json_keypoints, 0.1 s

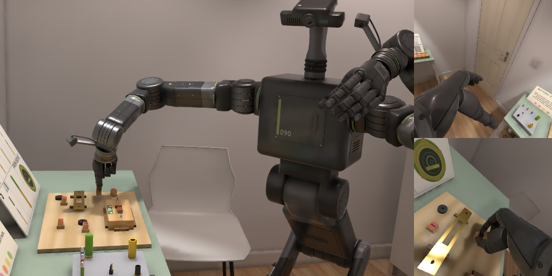R 368 -533 838, 0 1 -100, -61 -79 0, 3, tips 16 33 124, 16 58 125, 7 44 68, -10 40 60, -21 40 54. L 468 225 1211, 43 -60 -68, -86 -50 -10, 96, tips 15 12 123, 21 -106 124, 4 -106 125, -13 -107 122, -28 -104 102. Camera 1345 562 1320, -80 -56 -21, -59 81 7
{"right": {"points": [368.3, -533.7, 957.8, 375.3, -524.1, 837.8, 361.5, -542.1, 837.7], "thumb": [15.5, 33.4, 123.8], "index": [15.8, 57.8, 125.2], "middle": [6.6, 44.2, 67.8], "ring": [-9.6, 39.9, 59.9], "little": [-21.0, 39.6, 54.5]}, "left": {"points": [417.2, 296.7, 1292.3, 418.3, 196.1, 1205.0, 518.2, 253.8, 1216.7], "thumb": [15.0, 12.0, 123.1], "index": [21.1, -105.6, 124.2], "middle": [4.0, -106.2, 125.3], "ring": [-12.6, -106.9, 121.5], "little": [-28.2, -104.4, 102.2]}}

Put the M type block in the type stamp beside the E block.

{"right": {"points": [372.5, -522.8, 983.6, 378.3, -512.5, 863.7, 368.7, -530.0, 863.4], "thumb": [16.3, 41.1, 121.5], "index": [16.9, 49.6, 123.3], "middle": [6.6, 44.2, 65.4], "ring": [-9.7, 41.0, 57.6], "little": [-20.8, 39.6, 53.0]}, "left": {"points": [416.9, 296.7, 1292.4, 418.1, 196.0, 1205.2, 518.0, 253.7, 1216.9]}}
